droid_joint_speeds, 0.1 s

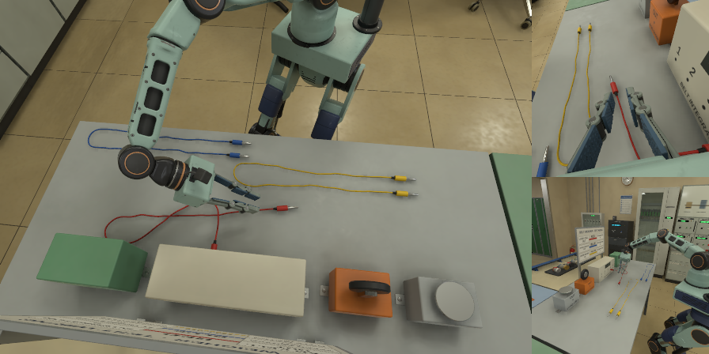R joints 23 70 38 59 10 82 57, 579 134 87, -35 70 -62, 88 48 4, 24. Torso joints 332. Camera 769 321 754, -36 -26 -90, -54 84 -3

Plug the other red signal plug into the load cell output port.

[-0.30, 0.30, -0.07, -0.57, -0.18, 0.48, -0.13, 0.82, 0.000]
